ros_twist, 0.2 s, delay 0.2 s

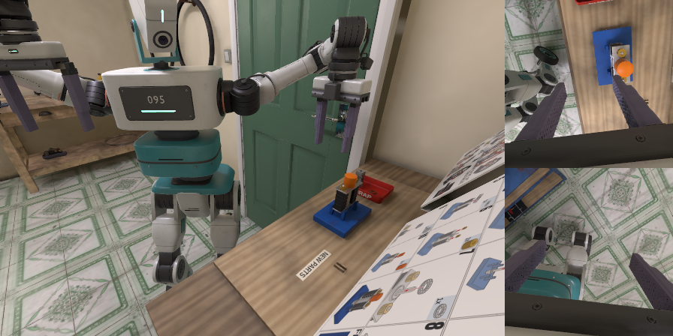R 304 -165 1158, 0 0 -100, 0 -100 0, 128. L 196 485 1068, 0 0 -100, 72 69 0, 70. Camera 784 307 1309, -88 -6 -48, -5 100 -2

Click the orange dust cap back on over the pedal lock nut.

finished: true
